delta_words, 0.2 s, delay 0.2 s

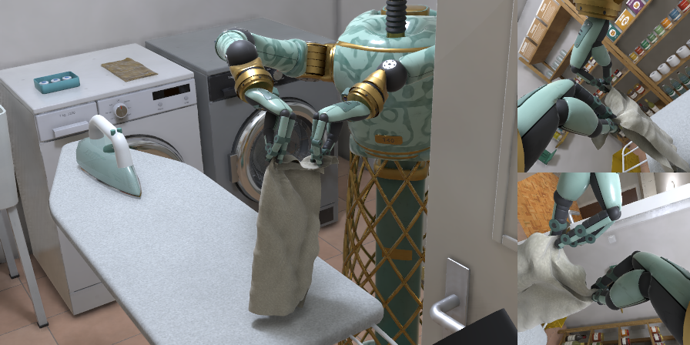R -2 479 1082, -14 85 -50, 65 -30 -70, 0, tips 12 35 104, 19 44 106, 4 34 103. L 69 503 1119, -38 86 -34, 65 51 56, 0, tips 12 -30 106, 18 -39 104, 3 -39 106. Camera 1642, -2 42 91, 100 6 0

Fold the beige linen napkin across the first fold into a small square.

R left 27 down 23 away 47 tipaway 9 tipright 2t505530483i496474486m501494496 L left 26 down 25 away 48 tipaway 1 tipright 1t505463481i496521487m501512493
